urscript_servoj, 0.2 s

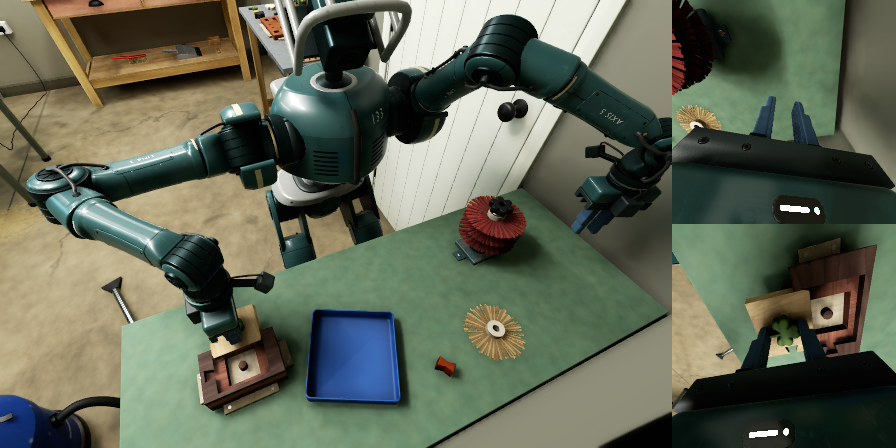R joints 132 80 -125 122 -81 91 -49, 352 -352 66, 1 0 -100, 100 -2 1, 40. L joints 136 -12 135 89 41 68 107, 473 382 128, 0 0 -100, 42 91 0, 24. Torso joints 300. Base. Camera 656 -275 638, -60 27 -75, 41 91 0
servoj([2.2983, 1.3963, -2.1852, 2.1352, -1.4186, 1.5910, -0.8472]) # right
rq_move(163) # right
servoj([2.3662, -0.2074, 2.3494, 1.5529, 0.7088, 1.1849, 1.8683]) # left
rq_move(199) # left
set_torso([0.300])
set_base([0.000, 0.000, 0.0000])

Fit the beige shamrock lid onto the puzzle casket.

servoj([2.2746, 1.3492, -2.1794, 2.0845, -1.4073, 1.5649, -0.8619]) # right
rq_move(186) # right
set_base([0.000, 0.000, 0.0003])
